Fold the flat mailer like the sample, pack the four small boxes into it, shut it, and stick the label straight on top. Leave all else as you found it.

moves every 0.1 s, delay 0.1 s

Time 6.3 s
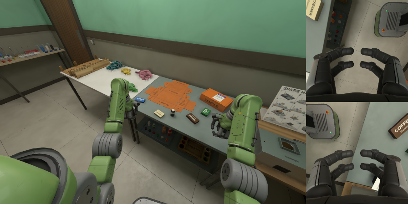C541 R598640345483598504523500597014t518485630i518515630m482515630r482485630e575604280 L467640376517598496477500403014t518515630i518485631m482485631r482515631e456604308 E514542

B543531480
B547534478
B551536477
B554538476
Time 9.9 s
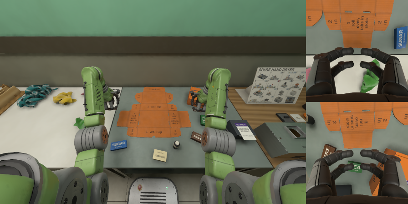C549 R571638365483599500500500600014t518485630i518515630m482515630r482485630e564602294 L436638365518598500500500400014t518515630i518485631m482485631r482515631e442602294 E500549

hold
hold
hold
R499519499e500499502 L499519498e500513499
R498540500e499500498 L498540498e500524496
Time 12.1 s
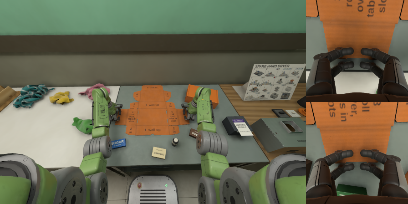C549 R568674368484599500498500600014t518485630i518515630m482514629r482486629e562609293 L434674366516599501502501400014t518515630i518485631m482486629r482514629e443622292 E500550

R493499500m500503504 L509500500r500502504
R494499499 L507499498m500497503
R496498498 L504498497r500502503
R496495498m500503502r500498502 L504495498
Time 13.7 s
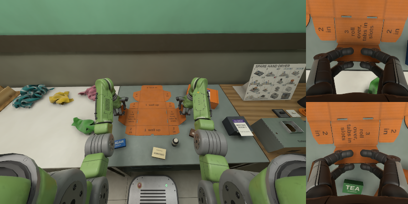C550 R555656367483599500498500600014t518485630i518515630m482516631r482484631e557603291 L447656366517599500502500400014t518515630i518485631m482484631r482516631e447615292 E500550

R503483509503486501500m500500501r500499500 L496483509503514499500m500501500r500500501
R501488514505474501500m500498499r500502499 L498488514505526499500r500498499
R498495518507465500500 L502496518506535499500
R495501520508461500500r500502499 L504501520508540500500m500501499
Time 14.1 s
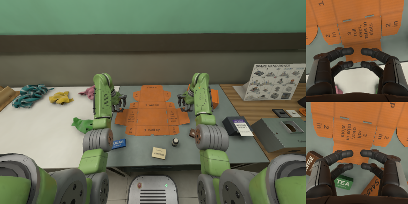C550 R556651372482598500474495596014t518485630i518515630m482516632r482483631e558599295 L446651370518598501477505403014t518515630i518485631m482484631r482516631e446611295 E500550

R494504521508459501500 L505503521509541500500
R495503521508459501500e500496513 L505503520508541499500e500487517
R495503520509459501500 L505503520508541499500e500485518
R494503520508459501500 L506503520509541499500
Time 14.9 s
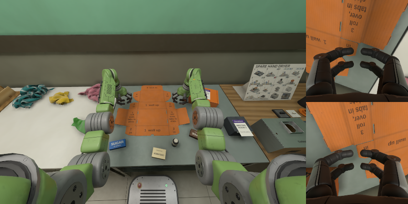C550 R551657390479598499403480512014t518485630i518515630m482516631r482484631e558593312 L451657388521598500403521484014t518515630i518485631m482485630r482515631e446601310 E500550

R491523510503490500500 L509523510503511500500
R497508503502497500500
hold
hold
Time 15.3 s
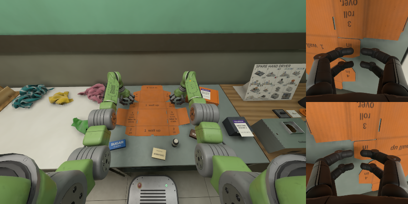C550 R548664393479598499402479498014t518485630i518515630m482516631r482484631e556594316 L454665392521598500402521499014t518515630i518485631m482485630r482515631e448601314 E500550

hold
Re499521499
R500501498
hold
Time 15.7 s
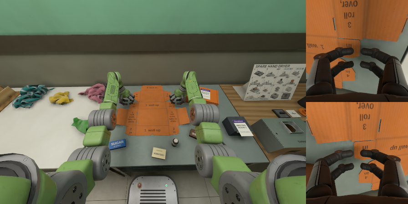C550 R548664393479598499402479499014t518485630i518515630m482516631r482484631e556594317 L453664392521598500402521498014t518515630i518485631m482485630r482515631e448602314 E500550

hold
hold
R500514496e500514500 L501515497e500498502
R499528495 L501529496
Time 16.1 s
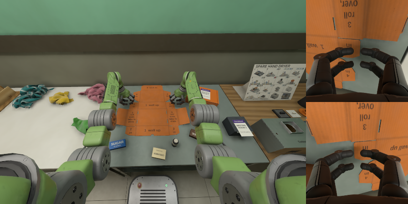C550 R548666393479598500402479499014t518485630i518515630m482516631r482484631e557596316 L454666392521598500402521498014t518515630i518485631m482485630r482515631e448601315 E500550

R498529496 L502528496
R496515499 L504515499
R493505499 L507505499501500500500
R492499498 L508499498
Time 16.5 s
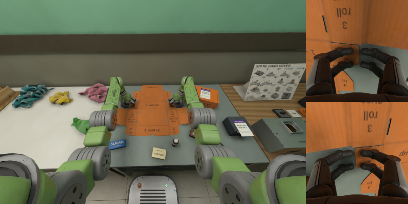C550 R547674392479598499402479499014t518485630i518515630m482516631r482485630e556600316 L455674391521598500402521498014t518515630i518485631m482485630r482515630e448603314 E500550

R494496497 L507496497
R496492498 L504492498
R496488499 L504488499
R495485498r500503499 L505484499t500497499r500497499
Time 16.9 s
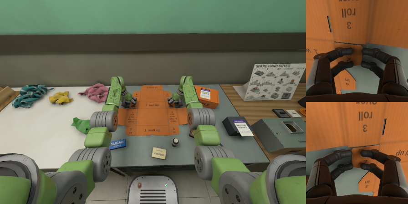C550 R545671392479598500402479499016t518483631i518515630m482516631r482483631e555600316 L456671391520598501402520498016t518517631i518485631m482485630r482517631e449603313 E500550

R492481497t500503499 L508481498
R489479498t500504499r500504499 L511479498t500496499r500496499
R484479498 L516479498t500495498r500495498
R480481498t500505498r500505498 L520481498
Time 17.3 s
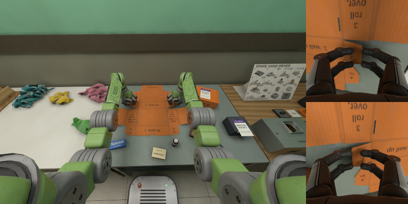C550 R542663393480598500402480499016t518483631i518515630m482516631r482483631e553597315 L460663392520598501402520498016t518517631i518485631m482485630r482517631e451601314 E500550

R477484498 L524484498t500495499r500495498
R474488498t500504499r500504499 L526488499
R473492498 L527493499
R473496498r500500501 L527497499r500500501
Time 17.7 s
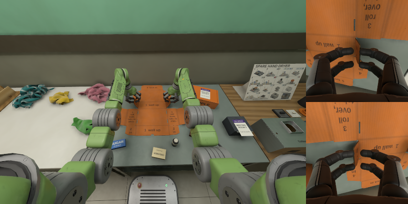C550 R534657393479598500402479499011t518488629i518515630m482516631r482488629e550595315 L468657392521598501402521499011t518512629i518485631m482485630r482512629e454599314 E500550

R475503498500500502500t500499502r500499502 L525503498500500498500t500502502
R477509498500500504500t500498502r500498502 L523509498500500496500r500502502
R479514498500500506500t500496503r500496503 L522514498500500494500t500504503r500503503
R479517498500500507500t500495504r500494504 L522517499500500493500t500505504r500505504
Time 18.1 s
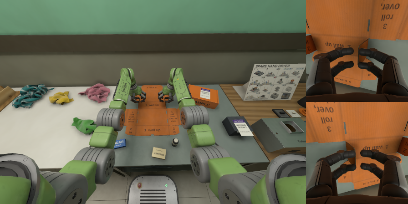C550 R524658393476597500403476499010t518489629i518515630m482516631r482489629e546596316 L478658392524597501403524499011t518512629i518485631m482485630r482511629e458599315 E500550

R479515500500500507500t500497501r500496502 L521514500500500492500t500502501r500504502
R480515498500500507500t500499500 L519515499500500493500
R483517498501500506500r500499500 L517518498501500494500
R486519498501500504500 L515519498501500496500
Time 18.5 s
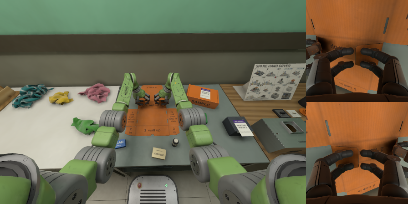C550 R515665392467594499406467499014t518485631i518515630m482516631r482484632e545600315 L486665392533594500406533498014t518515631i518485631m482485630r482516631e459603314 E500550

R491515498r500501499 L509514498
R497506498500500501500 L503505499
R504486499500500500500 L495486499
R511469498500500498500 L489469498500500502500r500500499
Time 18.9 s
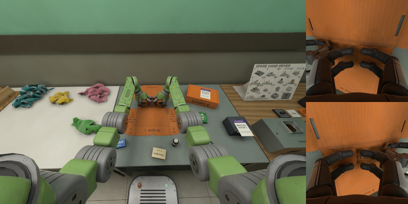C550 R512670392464593499407464499014t518485631i518515630m482515631r482485631e544607315 L490670392536593501407536499014t518515631i518485631m482485630r482516631e460607314 E500550

R519459499501500495500 L480459498500500505500
R526461497500500493500 L474461496500500507500r500499499
R534467493500500493500 L467467492499500507500
R538474486499500493500 L463474485499500507500
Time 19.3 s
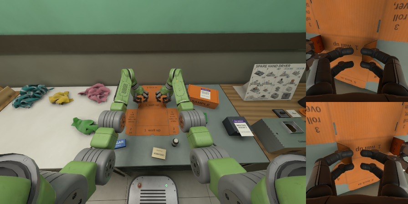C550 R523653391472596501404472499014t518485631i518515630m482515631r482485631e547602314 L479653391528596501404528499014t518515631i518485631m482485630r482516631e457601313 E500550

R538482474499500494500 L463483473499500506500
R535488464 L466489463500500504500
R532493457500499497500 L469493457499500503500
R529495455 L472495454
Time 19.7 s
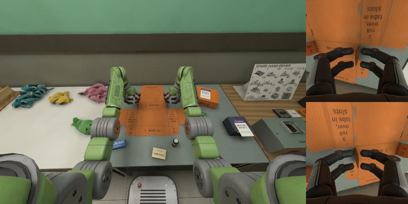C550 R537648378477597501403477498014t518485631i518515630m482515631r482485631e552605302 L465648378522597502403522498014t518515631i518485631m482485630r482515631e452604301 E500550

R525499453499500498500 L477499453
R520503452e506516462 L481503451499501501500
R515507450e503512459 L486507450e498517459
R511510449 L491510448
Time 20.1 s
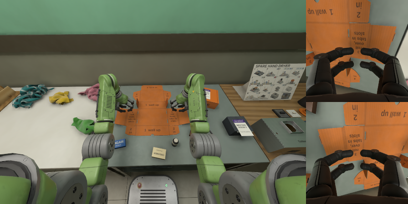C550 R545648362479598501402479498014t518485631i518515630m482515631r482485631e554609290 L457648361521598502402521499014t518515631i518485631m482485630r482515631e450607288 E500550

R508513449 L493513449
R506518452 L495518452
R505530464 L496530464
R503539477e499512485 L498539477e502518476
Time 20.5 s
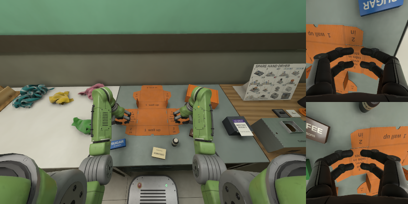C549 R548656342479598501402479498014t518485631i518515630m482515631r482485631e554617268 L454656341521598502402521499014t518515631i518485631m482485630r482515631e451617267 E500550

R501530490 L500529490
L500512497
L500501499
R500499498
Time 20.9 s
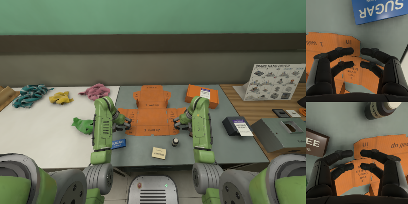C550 R549664339479598500402479498014t518485631i518515630m482515631r482485631e554619264 L454664338521598501402521499014t518515631i518485631m482485630r482515631e452620263 E500550

Re500506503
Re500507503 Le500499501
hold
hold
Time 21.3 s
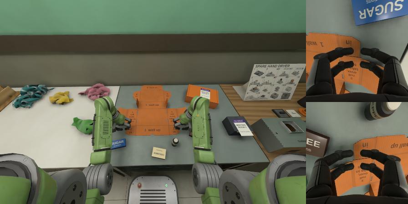C549 R549664339479598500402479499014t518485631i518515630m482515631r482485631e554620265 L454664338521598500402521499014t518515631i518485631m482485630r482515631e452619263 E500550

R500514500 L501515499
R499529499 L501529498500499501500
R498528499499500500500 L503528498
R497516499 L504516500
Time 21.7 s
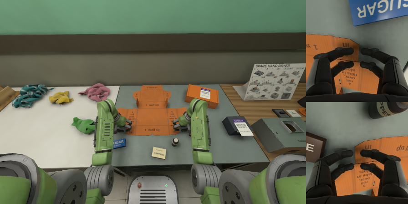C549 R548671339479598500402479499014t518485631i518515630m482515631r482485631e554623264 L455671338520598500402520498014t518515631i518485631m482485630r482515631e452622262 E500550

R494505499 L506506499
R491500498 L508500499
R493496499 L506496498t500501500
R496493499 L504493499
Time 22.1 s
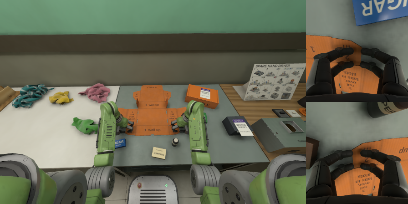C549 R546673339480598499402480499016t518483631i518515630m482515631r482483631e554625264 L457673338520598501402520498015t518516631i518485631m482485630r482516631e452624262 E500550

R496489499 L504489500t500498499
R495484499t500503499r500503499 L505485499r500497499
R492481499t500504498 L508481499t500496498r500496499
R489479499t500505498r500505498 L511479498t500495498r500495498
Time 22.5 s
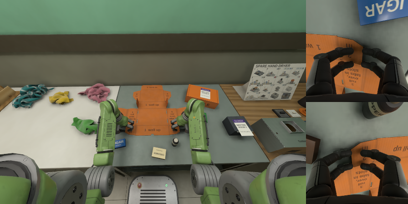C550 R545668339480598499402480499017t518482632i518515630m482515631r482482632e553624264 L458669338520598501402520498017t518518632i518485631m482485630r482518632e452623262 E500550

R485479498t500506497 L515479499t500494498
R481481498t500504498i500499500m500498499r500504498 L519481499t500495497i500503498m500503498r500495497
R477484498t500504498i500495498m500494497r500506497 L523484499t500495498i500506497m500505497r500494497
R474488499 L526488499m500505498
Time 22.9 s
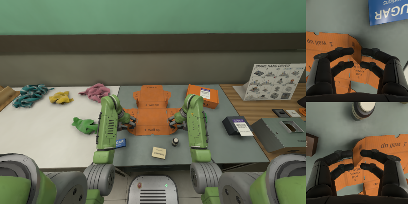C549 R540660339480598500402480499014t518485629i518515630m482515630r482485629e553620266 L464660338520598501402520498013t518515629i518486630m482486630r482515629e453619264 E500550

R473492499t500502500i500495498m500495498r500504499 L527492499r500497499
R473496499t500502500i500496498r500504499 L527496499t500499501i500503499m500503499r500497500
R476502499500500502500m500498499r500504499 L525502499500500497500t500498501m500503499r500496500
R478508499500500504500t500500501i500499500m500501500r500501501 L523508499500500495500t500500501i500501500m500501500r500498500
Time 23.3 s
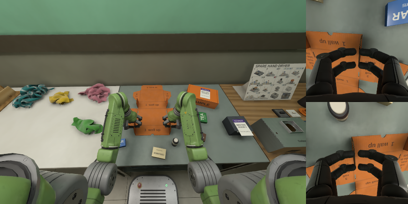C549 R529657339480598499402480499004t518489627i518509628m482509628r482490627e551619267 L474657338520598501402520498004t518511627i518491628m482491628r482510627e455618265 E500550

R478512499500500507500t500498503i500502501m500502501r500498502 L521512499500500493500i500498501m500499501r500501502
R478515498500500508500t500496503i500503501m500503501r500496503 L521515499500500493500t500504503i500497502m500497502r500504503
R479515499500500507500t500496502i500507503m500506503r500492504e499511497 L521515499500500493500t500505503i500493503m500493503r500508505e501508499
R481516499500500506500i500507503r500492504e499503498 L519516499500500493500t500504502i500493503m500493503r500506502e501510497
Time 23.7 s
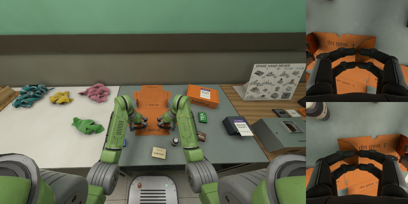C550 R520662339471596499404471499007t518488629i518510628m482511629r482490628e550624267 L483662338528596500404528498006t518512629i518490629m482490629r482510629e456623265 E500550

R483518499501500506500t500498501i500504502r500493504 L517518499501500494500i500495502m500495502r500505502
R486519498501500505500r500495503 L514520499501500495500i500498500m500498500r500503501
R491514498 L509514499
Rr500499500 Li500501500m500501500
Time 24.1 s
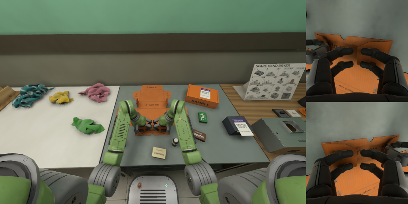C549 R513669339465594499406465499014t518485630i518515631m482515631r482482632e549627265 L490669338535594501406535498015t518515630i518484631m482484631r482516631e456627264 E500550

R504489499500500499500e500500502 L496488499500500501500
R510474499500500498500e500494506 L490473499500500503500e500492502
R516464500500500496500r500501500e500495504 L484464499500500504500r500499500e499483505
R520464499500500495500r500502499 L480465499500500505500
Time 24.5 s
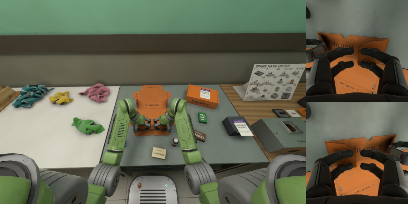C550 R516662338467594500406467499014t518485630i518515631m482515631r482482632e549627266 L487662338533594501406533498014t518515630i518485631m482485631r482516631e456626264 E500550

R527466500500500493500r500503499 L473467499499500507500
R531472500499499492500 L470472499499500508500
R522483500 L479482499
R509493499500500497500
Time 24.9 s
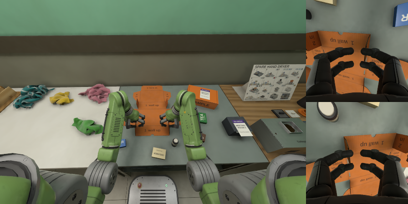C550 R526652339475597499403475498014t518485630i518515631m482515631r482484631e550621268 L477652338525597501403525498014t518515630i518485631m482485631r482515631e455619265 E500550

R501499499 L499499499500500501500
hold
hold
L500500499
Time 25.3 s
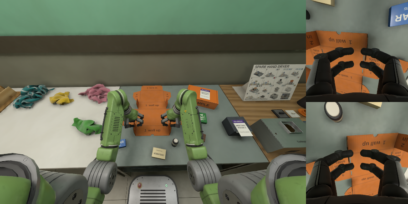C550 R527652339476597499403476498014t518485630i518515631m482515631r482485631e550619268 L476651338524597501403524498014t518515630i518485631m482485631r482515631e455617265 E500550

hold
R500499499 L500501498
hold
L500500499
hold
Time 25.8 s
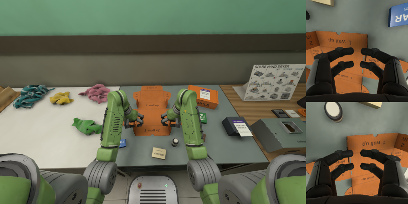C550 R527651339476597499403476498014t518485630i518515631m482515631r482485631e550619268 L476652338524597500403524498014t518515630i518485631m482485631r482515631e455617265 E500550

hold
R487497515500500498500t500494501i500506500m500506500r500494500 L495500490504500503500t500505500i500495500m500495500r500505500
R473495530500500496500t500488502i500511500m500511500r500489500 L490500480508499507500
R462498536500500491500t500484500i500516500m500516500r500484500 L486500475511499509500
R460505532501500488500t500485504i500518507m500518507r500482507 L486500476511499508500
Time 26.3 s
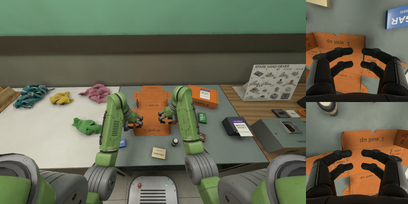C550 R522651345479598499402479498024t518480631i518519631m482520631r482481631e548618275 L474652334520598506402520499020t518519630i518482631m482482631r482518631e454619259 E500550

R461511528501500487500t500487508i500515509m500515509r500485509 L487501476510499508500
R466517523501500488500 L487502476509499508500
R477523515501500492500 L487506477508499508500
R488529508502500496500 L489512479506499508500
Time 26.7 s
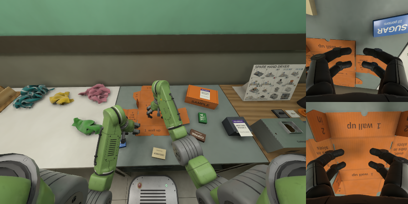C550 R506656358498600498400498498061t518462639i518539639m482539639r482461640e535616291 L467653324507597523400507499024t518520630i518480631m482480631r482520631e452624239 E500550

R496531503e498511500 L493518485503499506500e495514481
R499529500e502501494 L497522491499500503500e498517494
R501524499 L499523497496500501500
R501519499 L500523500494500500500
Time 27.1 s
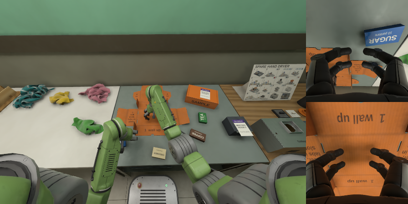C549 R504666359500600499400500498062t518462640i518539640m482539640r482461640e535617291 L464659319500597526400500499024t518520630i518480631m482480631r482520631e451628233 E500550

R501516499 L500524500494500500500
R500514499 L500522500495500500500
R500511498 L500512506497500500500
R501511498t500500501 L500500513
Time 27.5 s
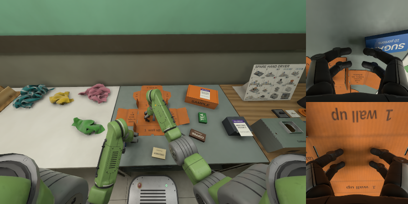C549 R504672360500600501400500498062t518461639i518539639m482539639r482460640e535619290 L464669320500598518400500498024t518520630i518480631m482480631r482520631e452631238 E500550

Rr500501501 L501487519498500500500
L501480519497500500500
Ri500501502r500502501 L500479521497500500500
Rm500501501 L499481524497500500500
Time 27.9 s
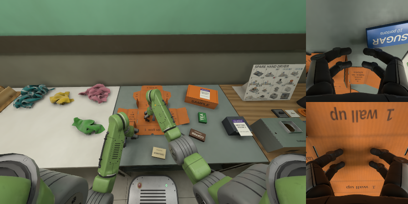C549 R504672361500600501400500499062t519461639i518539639m482539639r482460640e535619291 L464664326500599515400500499024t518520630i518480631m482481631r482520631e454628248 E500550

Rt500500502e502506498 L500484527497500500500m500499500e504484531
L500488528497500500500
L500492529493499501500
L499497530490499501500
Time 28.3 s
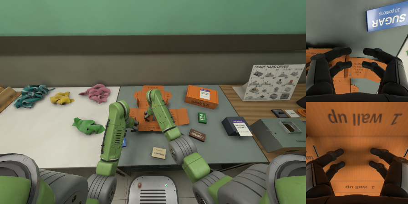C549 R504673361500600501400500499061t519462640i518539640m482539640r482461640e535620291 L464659335500599511400500499024t518520630i518480631m482481629r482520631e455624258 E500550

Rt500498501 L499501530488499500500
L499503527488500500500m500497503
L500490516494500501500m500496504
L500476507501500501500m500496505
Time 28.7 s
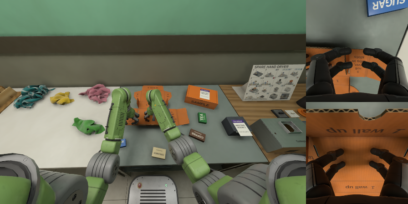C549 R504673361500600501400500499061t518462640i518539640m482539640r482461640e534620291 L464657346501600496400501499024t518520630i518480631m482482628r482520631e456616276 E500550

Rt500498502 L502473517504499500500m500497503
L504482534504499500500m500500501
Rt500497502e501506497 L506492549504500500500m500501499e505488539
L506498555504500500500m500502498e505489542
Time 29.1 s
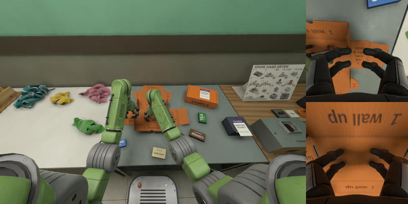C549 R504673361500600501400500499061t518462640i518539640m482539640r482461640e535620291 L465648357500600500400500498024t518520630i518480631m482478632r482520631e458609287 E500550

Rr500502500e502508497 L507500556504500500500e505492546
L507500556504500500500
L507499556504500500500
Rm500501501 L506500555504500500500
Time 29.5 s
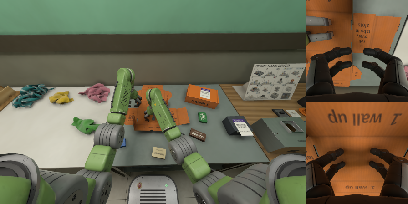C549 R504671360500600500400500498061t518462640i518539640m482539640r482461640e535619290 L467646380500600503400500498024t518520630i518480631m482480631r482520631e460603306 E500550

Rt500497501 L506502554505500500500
L506506550505500500500
L505517536
L503527520503500500500
